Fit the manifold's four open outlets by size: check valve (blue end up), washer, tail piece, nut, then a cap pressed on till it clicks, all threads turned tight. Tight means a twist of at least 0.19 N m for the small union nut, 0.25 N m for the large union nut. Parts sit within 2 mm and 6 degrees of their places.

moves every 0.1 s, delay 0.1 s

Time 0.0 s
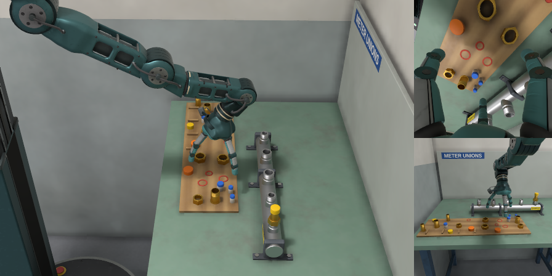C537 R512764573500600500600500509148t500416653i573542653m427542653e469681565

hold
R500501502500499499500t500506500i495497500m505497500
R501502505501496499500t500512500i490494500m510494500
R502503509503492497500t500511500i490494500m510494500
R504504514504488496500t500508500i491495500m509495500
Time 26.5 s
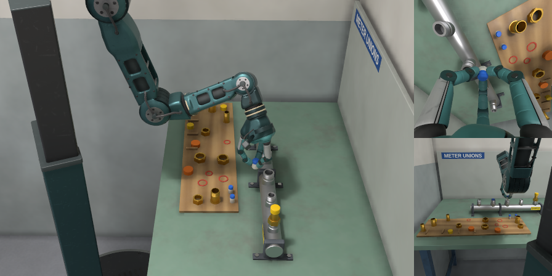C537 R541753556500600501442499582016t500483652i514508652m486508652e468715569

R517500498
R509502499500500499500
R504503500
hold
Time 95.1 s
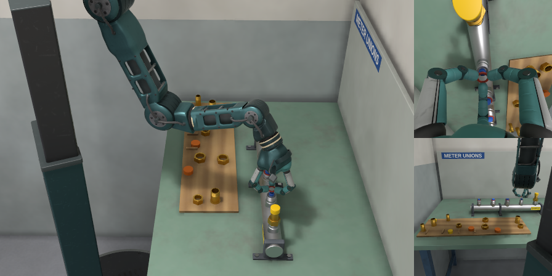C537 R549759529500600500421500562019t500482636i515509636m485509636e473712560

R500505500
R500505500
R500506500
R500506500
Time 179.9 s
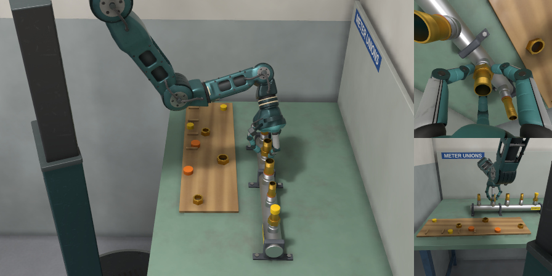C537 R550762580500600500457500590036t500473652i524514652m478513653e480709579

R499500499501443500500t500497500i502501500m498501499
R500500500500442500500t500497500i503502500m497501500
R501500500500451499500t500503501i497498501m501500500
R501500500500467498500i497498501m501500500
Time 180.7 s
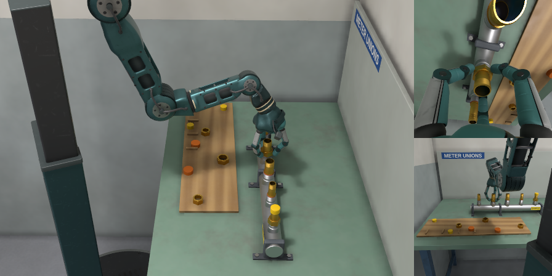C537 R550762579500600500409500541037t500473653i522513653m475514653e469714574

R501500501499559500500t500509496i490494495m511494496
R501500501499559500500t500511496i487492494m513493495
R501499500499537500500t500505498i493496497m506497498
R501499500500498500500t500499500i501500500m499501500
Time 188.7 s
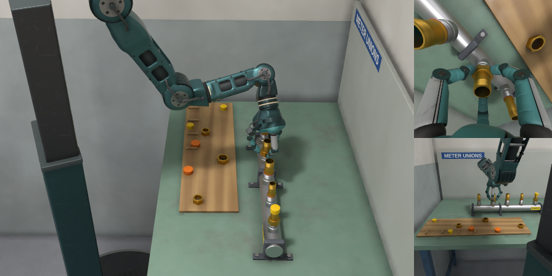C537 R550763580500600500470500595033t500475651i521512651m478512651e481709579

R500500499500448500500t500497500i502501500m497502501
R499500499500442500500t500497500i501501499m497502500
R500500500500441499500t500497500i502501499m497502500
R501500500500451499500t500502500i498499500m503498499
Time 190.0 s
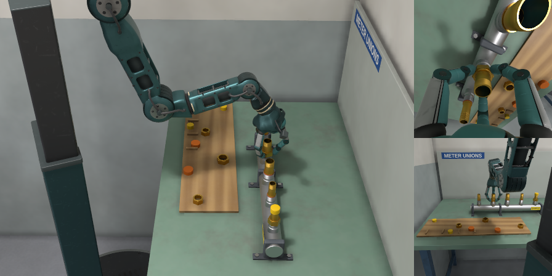C537 R550762579500600500401500516033t500475652i521512652m478513652e468714573

R500500500499558500500t500505498i492495496m508495496
R500500501500559500500t500506498i491495496m510494496
R501500500500559500500t500507497i490494495m511494495
R501500500500537500500t500504499i495497498m505497498
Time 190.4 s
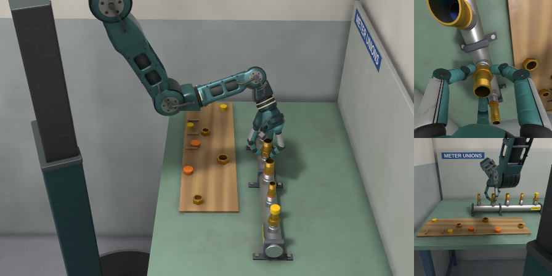C537 R550763579500600500441500581032t500475652i521512652m479512652e476711578

R501499500499498500500t500499500i500500501m499500500
R500499500500465500500i501500500
R500500500500448500500t500498500i501500500m498501500
R500500500500442500500t500498500i501501499m498501500
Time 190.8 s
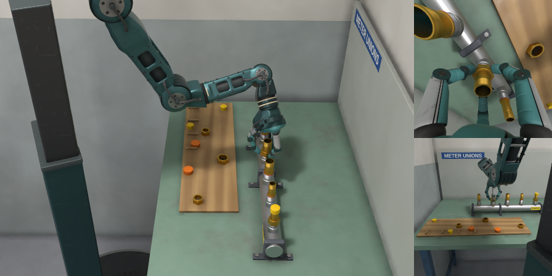C537 R550762580500600500450500586035t500474652i523513653m478513652e478710578

R500500500500442500500t500498500i502501499m498501500
R500500499500451499500t500503499i495497498m504498499
R500500499500467499500t500508498i489494497m509495497
R500500500500496500500t500511497i485492495m513492495
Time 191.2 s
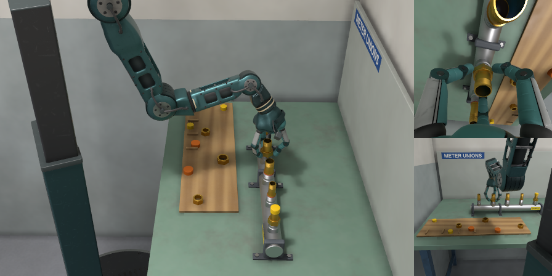C537 R550762580500600500403500526040t500471652i524514652m476514652e469714574

R500501500500528500500
R500501500500550500500t500507498i490494496m510494496
R500500500500558500500
R500500500500559500500t500508497i489494496m511494496
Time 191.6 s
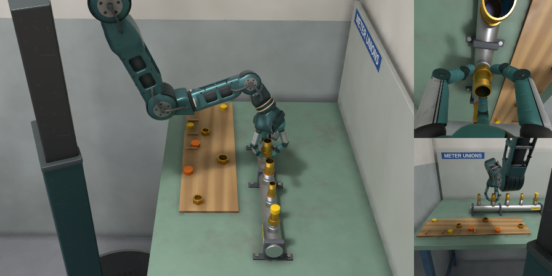C537 R550763579500600500413500549034t500474652i522513652m478513652e471713575

R501500500500559500500m511493495
R501500500500537500500t500504499i494497498m506497498
R501500500500498500500t500499500i499500500m499500500
R500500500500465500500i501500500
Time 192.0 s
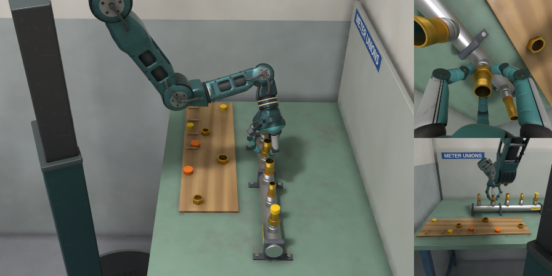C537 R550763579500600500469500595035t500474652i522513652m478513652e481709579

R500500500500448500500t500498500i501501500m498501500
R500500500500443500500t500497500i502501500m498501500
R500500500500442500500t500497500i503501500m497502500
R500500499500451499500t500504500i498499500m503498500
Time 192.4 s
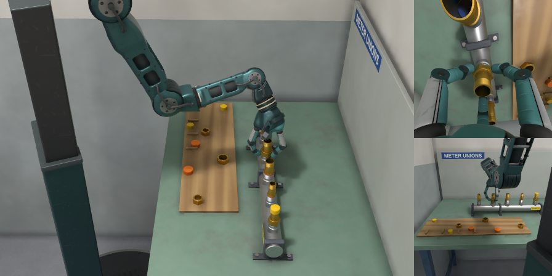C537 R550763580499600500419499559039t500472652i524514652m476514652e472713576

R501500499500467499500t500502500i496498499m502499500
R500500499500496499500t500505499i492495497m507496498
R499501500500529500500t500506497i489494495m510494496
R500501500500550500500t500505498i491495497m508495497
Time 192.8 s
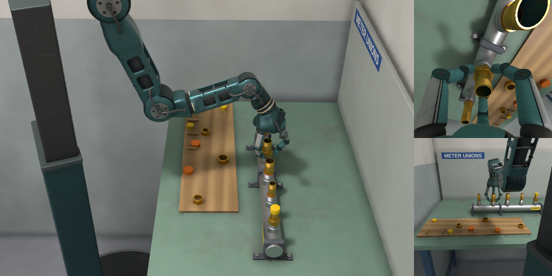C537 R550763579500600500402500518036t500473652i522513652m477513652e468714573

R501500501500558500500t500505498
R501500501500559500500t500506498i491495496m509495496
R501500500500559500500t500507498i490494496m510494496
R501499500499537500500t500503499i495497498m505497498
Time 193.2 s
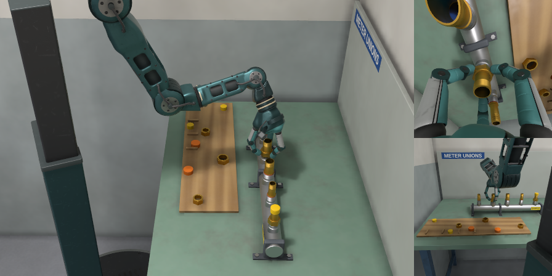C537 R550763579500600500433500574034t500474651i521512652m478513652e476711578

R501499500499498500500t500499500i500500501m500500501
R501500500500465501500i501500500m499501500
R500500499500449501500t500498500i501500500m498501500
R499499499500443500500t500497500i501501499m497502500
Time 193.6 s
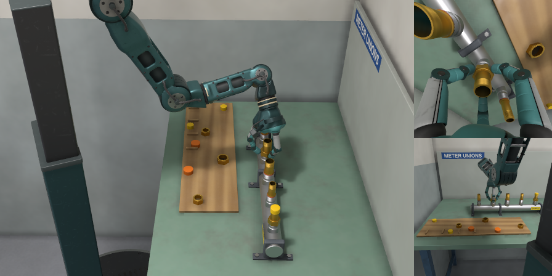C537 R550763580500600500449500586036t500473651i523513653m478513652e478710578

R499500500501442499500t500497500i502501499m497502500
R500500500500451499500t500499501i499499500m501500500
R501500499500467499500t500504499i493496498m506496498
R501500499500496500500t500508498i489493496m511494496
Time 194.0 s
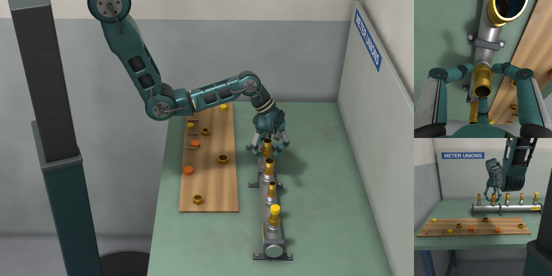C537 R550763580500600500403500526042t500470652i525514652m475515652e469714574

R499501500500528500500t500509497i488493495m512493496
R500500500500550500500
R500500500500558500500m510494496
R501500500500559500500
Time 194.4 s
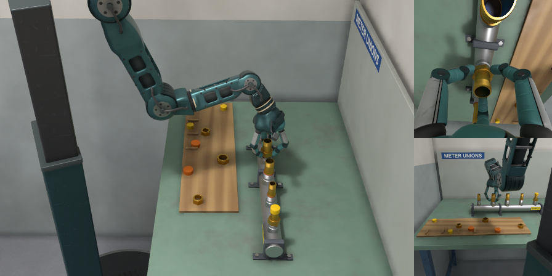C537 R550763579500600501413500550033t500474651i521512651m478513651e471713575

R501500500499559500500
R501500500499537500500t500503499i495497498m505497498
R501500500500498500500t500499500i499500500m500500501
R500500500500465501500i501500500m499501500
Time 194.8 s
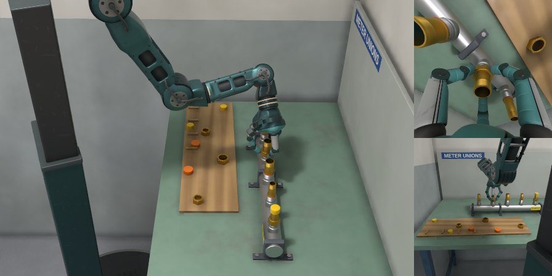C537 R550763580500600500467500594033t500474651i521512651m478513651e481709580

R500500500500448501500t500498500i501500500m498501500
R500500500500443500500t500498500i501501500m498501500
R500500499501442499500t500497500i502501500m498501500
R500500499500451499500t500501500i497498499m503498499
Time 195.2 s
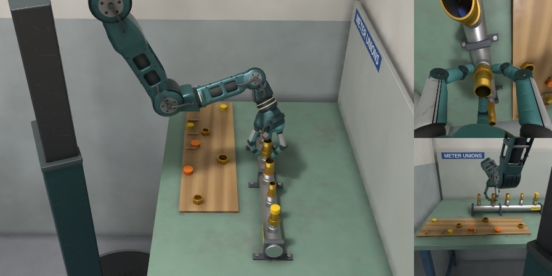C537 R550763580499600500419499559039t500472651i524514652m476514652e472713576

R501500499500467499500t500506499i492495497m508495497
R501500500500483499500t500509498i487493495m513493495
R500500500
R500500500500499500500
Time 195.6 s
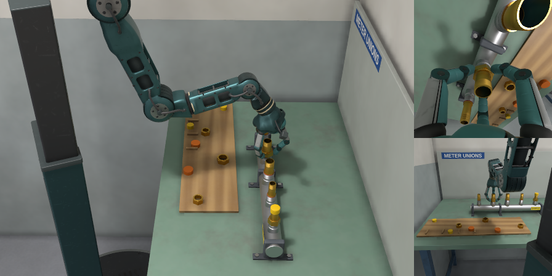C537 R550763580500600500401500512034t500474651i522513651m478513651e468714573

hold
hold
R500500500500523500500
R500500500500546501500
R500500500500558500500
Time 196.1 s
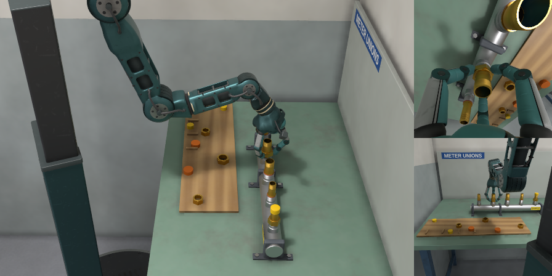C537 R550763580500600500402500522034t500474651i522513651m478513651e468714573

R500500500500559500500
R500500500500559500500
R501500500500552500500t500504498i492496497m507496497
R501500500499518500500t500501499i497498499m503499499
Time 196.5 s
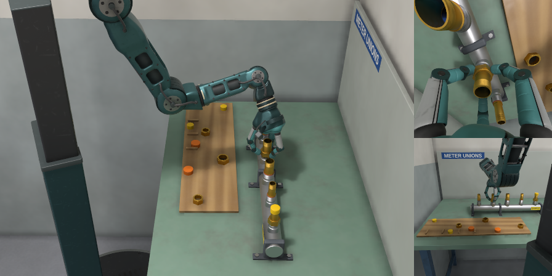C537 R550763580500600501441500581034t500474651i522513651m478512651e477710578

R500499500500480500500t500499500i501500500m499500500
R500500500500454500500t500499500m499501500
R499500499500445500500t500498500i501501500m498501500
R500500499500442500500t500497500i502501500m497501500
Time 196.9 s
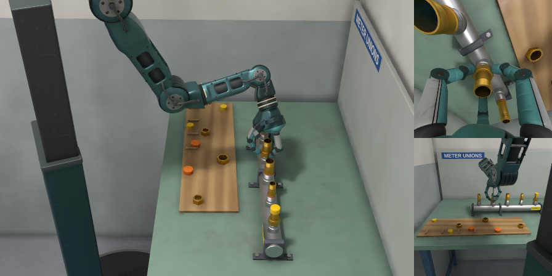C537 R550763580500600500441500581036t500473651i523513652m478513651e476711578

R500500499500444500500t500498502i501500501m499500501
R501500500500459499500t500503500i495497499m506497499
R501499500500480499500t500507498i489494496m510494496
R500500500500513500500t500509497i488493495m512493495
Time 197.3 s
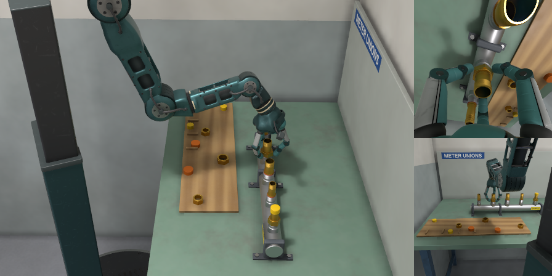C537 R550763579500600500402500520039t500471652i524514652m476514652e468714573

R500500500501541500500t500506498
R500499500500555500500m510494496
R500499500500558500500
R500499500500559500500
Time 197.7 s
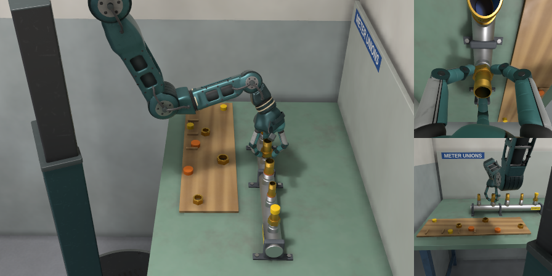C537 R550763580500600500419499559034t500474651i522512651m478513651e472713576

R500499500499553500500t500504499i493496497m507496497
R501499500499518500500t500501499i497499499m503499499
R500499500500480500500t500499500i501500500m499500500
R500499500501454500500t500498500i501500500
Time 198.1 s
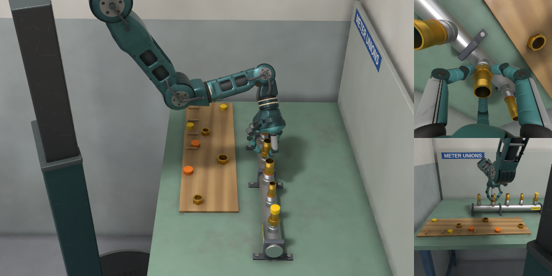C537 R550763580500600500469500595034t500474651i522513652m478513651e481709580

R499500499500445500500t500498500i501501500m498501500
R500500499500442500500t500497500i502501500m497502500
R500500499500444499500t500497502i501501501m498501501
R501500500500459499500t500502500i496498499m505497499
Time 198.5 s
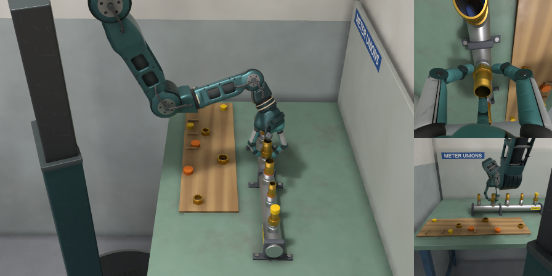C537 R550763579499600500414499551040t500471651i524514652m475514652e471713575

R500500500500480499500t500507498i490494496m510494497
R499501500500512500500t500509497i487493495m512493495
R499501500501541500500
R500500500500556500500i491495496m510494496
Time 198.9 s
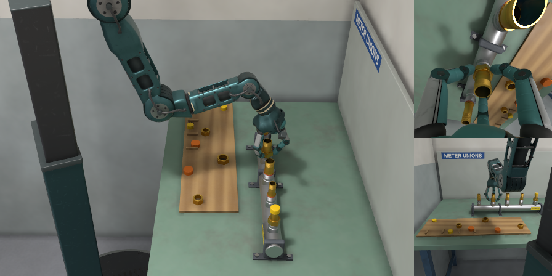C537 R550763579500600500403500523034t500474651i521512651m478513651e468714573

R501500500500559500500
R501500500500559500500
R501500500500552500500t500504499i493496497m507496497
R501500500499518500500t500501499i497499499m503498499
